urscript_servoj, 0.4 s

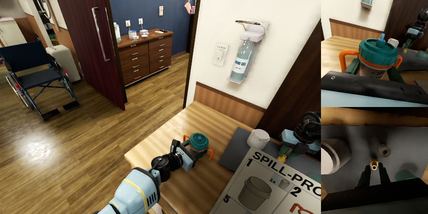R joints 91 73 -98 71 -86 65 30, 438 -602 56, 1 1 -100, -55 -84 -1, 23. L joints 52 -13 -53 47 -52 17 -110, 533 -239 62, 45 -89 -11, -89 -46 1, 65. Torso joints 471. Base. Camera 155 -12 621, 77 -11 -63, -14 -99 0
servoj([1.5894, 1.2753, -1.7099, 1.2392, -1.5050, 1.1384, 0.5317]) # right
rq_move(201) # right
servoj([0.8996, -0.2243, -0.9186, 0.8187, -0.9058, 0.2887, -1.9286]) # left
rq_move(104) # left
set_torso([0.471])
set_base([0.000, 0.000, 0.0000])

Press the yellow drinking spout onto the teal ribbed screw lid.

servoj([1.5559, 1.2536, -1.7122, 1.2092, -1.4947, 1.1046, 0.5209]) # right
rq_move(220) # right
servoj([0.9007, -0.2243, -0.9197, 0.8174, -0.9058, 0.2886, -1.9270]) # left
rq_move(127) # left
set_base([0.000, 0.000, -0.0001])
